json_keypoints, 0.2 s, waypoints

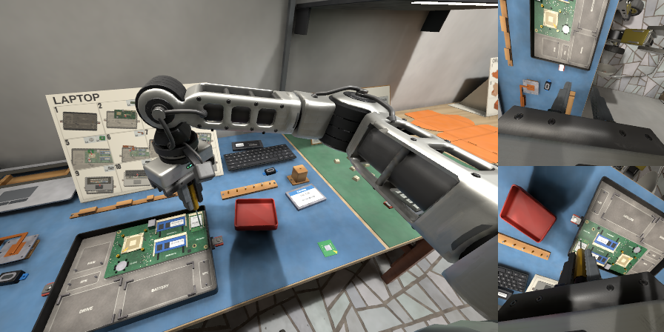R 401 14 119, 0 0 -100, -61 79 0, 16. L 289 289 195, 0 0 -100, -100 -1 0, 37. Base. Head -17 39. Camera 122 -25 419, 74 -23 -63, -29 -96 0
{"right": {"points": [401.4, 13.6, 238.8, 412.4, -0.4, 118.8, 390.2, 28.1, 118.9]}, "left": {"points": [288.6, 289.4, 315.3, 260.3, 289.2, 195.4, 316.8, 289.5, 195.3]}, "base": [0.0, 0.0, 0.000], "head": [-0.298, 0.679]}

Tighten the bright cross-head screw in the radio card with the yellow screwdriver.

{"right": {"points": [401.5, 13.6, 239.1, 407.5, 6.0, 119.0, 395.2, 21.8, 119.1]}, "left": {"points": [288.5, 289.2, 315.1, 260.1, 289.0, 195.1, 316.6, 289.3, 195.0]}, "base": [-0.2, 0.0, 0.000]}
